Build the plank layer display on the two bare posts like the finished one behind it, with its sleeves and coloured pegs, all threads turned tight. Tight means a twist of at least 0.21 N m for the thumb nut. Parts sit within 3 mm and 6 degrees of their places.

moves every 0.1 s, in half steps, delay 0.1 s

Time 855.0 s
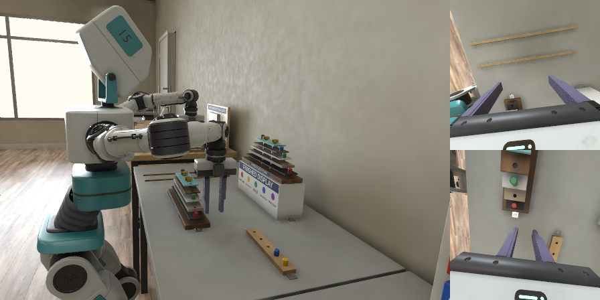C511 R495598484500600501595500532039e468526415 L458576628500600500595500532128e387520650

R582500436
R582500436
R582500436e500500500
R582500436e506494507
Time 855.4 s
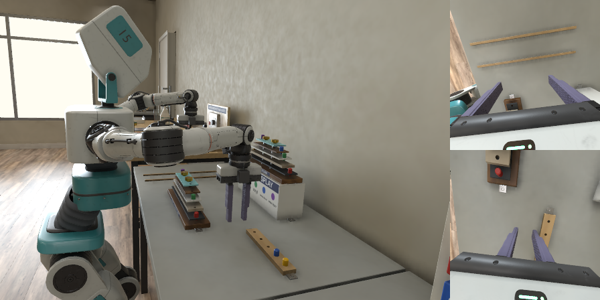C511 R513598470499600500595501532039e466530412 L458576628500600500595500532128e387520650

R582500436e509494510
R579500437
R576500440
R570502448
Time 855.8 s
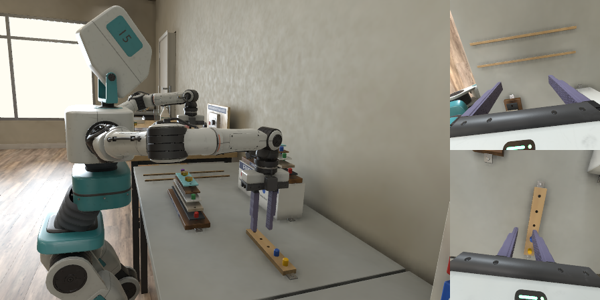C511 R531598455499600501595501532039e468529414 L458576628500600500595500532128e387520650

R548514465
R526526483
R511518494
R503506499
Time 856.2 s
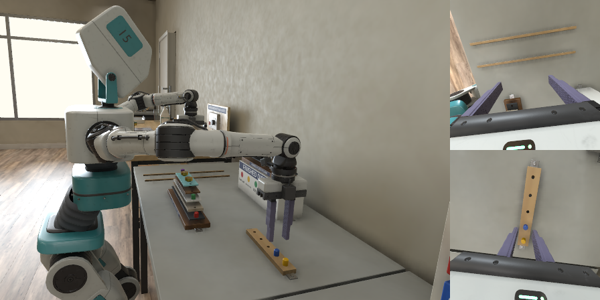C511 R540602448499600500595500532039e471529418 L458576628500600500595500532128e387520650

hold
hold
R502522501
R502544501
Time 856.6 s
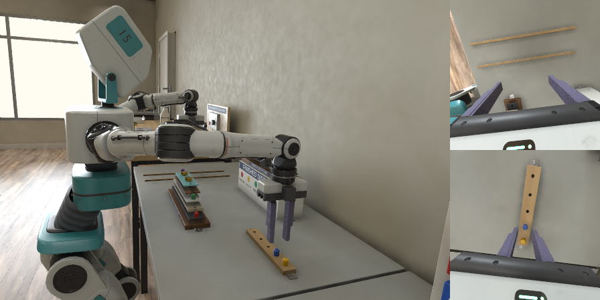C511 R540603449500600500595500532039e472529418 L458576628500600500595500532128e387520650

R500548500
R500538500
R499526502
R500514500
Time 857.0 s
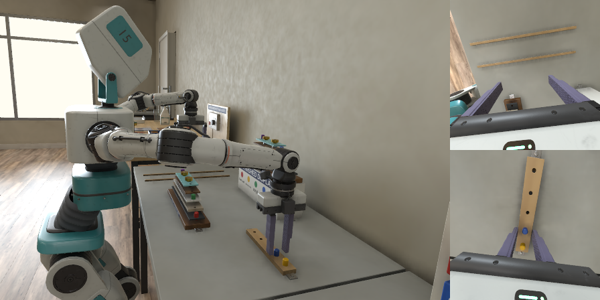C511 R540612449500600500595500532039e472532418 L458576628500600500595500532128e387520650

R500506500
hold
R500500500
R500500500500500500461
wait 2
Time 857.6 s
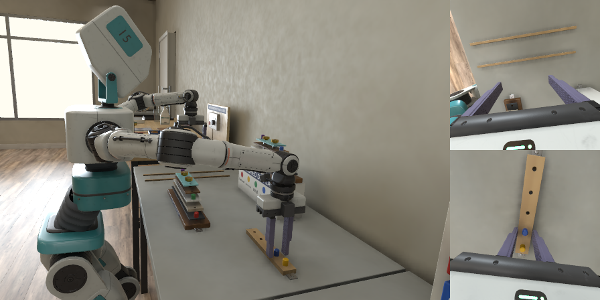C511 R540613449500600500595500532039e473533418 L458576628500600500595500532128e387520650

hold
hold
hold
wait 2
R499470502
